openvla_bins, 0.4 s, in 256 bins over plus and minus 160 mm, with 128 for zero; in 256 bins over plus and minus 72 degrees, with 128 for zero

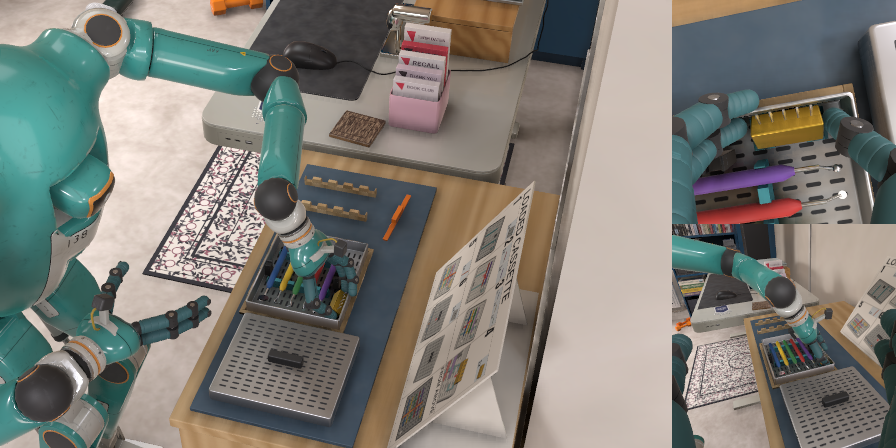R -254 95 1464, 52 -53 67, 85 37 -38, 126, tips 0 -75 146, 12 74 147, -12 74 147. L 7 135 1813, 46 76 46, -48 65 -59, 48, tips 0 36 145, 12 -25 145, -12 -34 147. Base. Camera 2110, 0 -73 -68

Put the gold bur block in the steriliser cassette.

128 128 128 128 128 128 255 128 128 128 128 128 128 128 128 128 129 129 127 138 111 148 109 128 128 128 128 129 128 128 128 128 128 128 128
